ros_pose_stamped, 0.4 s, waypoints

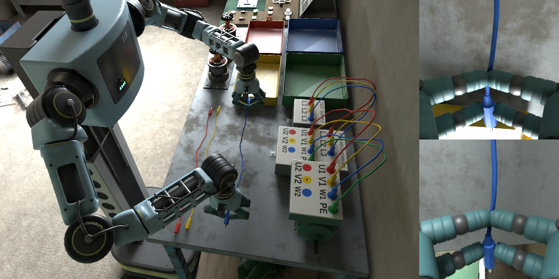R 429 -213 66, 6 7 -100, 100 -5 5, 0, tips 19 -5 108, 19 7 108, -19 11 108, -19 -12 108. L 428 236 64, 5 -6 -100, -100 -5 -5, 0, tips 19 5 109, 19 -7 109, -19 -11 108, -19 11 108. Base. Camera 539 -645 894, -20 63 -75, 97 20 -9
right_pose: {position: {x: 0.4290, y: -0.2129, z: 0.0660}, orientation: {x: -0.722, y: -0.691, z: -0.043, w: 0.005}}
right_gripper: {position: 0.0000}
right_thumb: {thumb_x: 0.0186, thumb_y: -0.0049, thumb_z: 0.1084}
right_index: {index_x: 0.0186, index_y: 0.0071, index_z: 0.1083}
right_middle: {middle_x: -0.0186, middle_y: 0.0110, middle_z: 0.1076}
right_ring: {ring_x: -0.0186, ring_y: -0.0118, ring_z: 0.1081}
left_pose: {position: {x: 0.4275, y: 0.2359, z: 0.0641}, orientation: {x: 0.724, y: -0.689, z: 0.038, w: 0.003}}
left_gripper: {position: 0.0000}
left_thumb: {thumb_x: 0.0186, thumb_y: 0.0046, thumb_z: 0.1089}
left_index: {index_x: 0.0186, index_y: -0.0073, index_z: 0.1091}
left_middle: {middle_x: -0.0186, middle_y: -0.0114, middle_z: 0.1083}
left_ring: {ring_x: -0.0186, ring_y: 0.0110, ring_z: 0.1079}
base: {forward: 0.0000, left: 0.0000, turn_left: 0.000}

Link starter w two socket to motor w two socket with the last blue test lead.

right_pose: {position: {x: 0.4368, y: -0.2068, z: 0.1571}, orientation: {x: -0.776, y: -0.604, z: -0.182, w: 0.019}}
right_thumb: {thumb_x: 0.0186, thumb_y: 0.0040, thumb_z: 0.1006}
right_index: {index_x: 0.0186, index_y: -0.0072, index_z: 0.0965}
right_middle: {middle_x: -0.0186, middle_y: -0.0014, middle_z: 0.0977}
right_ring: {ring_x: -0.0186, ring_y: 0.0019, ring_z: 0.0972}
left_pose: {position: {x: 0.4395, y: 0.2197, z: 0.1412}, orientation: {x: 0.761, y: -0.632, z: 0.147, w: 0.029}}
left_gripper: {position: 0.0005}
left_thumb: {thumb_x: 0.0186, thumb_y: -0.0051, thumb_z: 0.1010}
left_index: {index_x: 0.0186, index_y: 0.0073, index_z: 0.0962}
left_middle: {middle_x: -0.0186, middle_y: 0.0023, middle_z: 0.0975}
left_ring: {ring_x: -0.0186, ring_y: -0.0020, ring_z: 0.0970}
base: {forward: -0.0001, left: 0.0000, turn_left: 0.000}
